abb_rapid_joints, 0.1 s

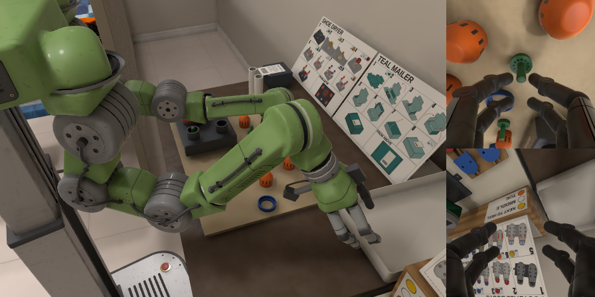R joints 39 -23 85 77 131 133 41, 448 -492 313, 44 -36 -82, 62 78 0, 60, tips 18 -38 147, 18 38 147, -18 38 147, -18 -38 147. L joints -28 24 44 25 29 -123 66, 565 5 64, 1 26 -96, -100 7 1, 19, tips 18 17 147, 18 -17 147, -18 -17 147, -18 17 147. Torso joints 677. Base. Camera 64 -731 839, 33 69 -65, 88 -47 -6
T_ROB_R: MoveAbsJ [38.7,-22.8,85.4,77.0,131.1,132.6,41.1], vmax, fine, tool0;
T_ROB_R: g_MoveTo 59.9;
T_ROB_R: Set_thumb [18.4,-38.1,146.8];
T_ROB_R: Set_index [18.4,37.8,146.5];
T_ROB_R: Set_middle [-18.4,37.8,146.5];
T_ROB_R: Set_ring [-18.4,-37.9,146.5];
T_ROB_L: MoveAbsJ [-28.2,24.1,43.5,25.1,28.7,-122.9,65.6], vmax, fine, tool0;
T_ROB_L: g_MoveTo 18.5;
T_ROB_L: Set_thumb [18.5,17.1,146.6];
T_ROB_L: Set_index [18.4,-17.4,146.6];
T_ROB_L: Set_middle [-18.4,-17.5,146.6];
T_ROB_L: Set_ring [-18.4,17.2,146.7];
Set_torso [676.7];
Set_base [0.0,0.0,0.0];

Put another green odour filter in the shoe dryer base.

T_ROB_R: g_MoveTo 60.2;
T_ROB_R: Set_thumb [18.4,-38.4,146.9];
T_ROB_R: Set_index [18.4,38.2,146.6];
T_ROB_R: Set_middle [-18.4,38.2,146.5];
T_ROB_R: Set_ring [-18.4,-38.2,146.6];
T_ROB_L: MoveAbsJ [-28.3,24.3,42.8,25.2,28.2,-121.9,65.2], vmax, fine, tool0;
T_ROB_L: g_MoveTo 9.4;
T_ROB_L: Set_thumb [18.5,12.0,146.6];
T_ROB_L: Set_index [18.4,-12.4,146.6];
T_ROB_L: Set_middle [-18.4,-12.5,146.7];
T_ROB_L: Set_ring [-18.4,12.2,146.7];
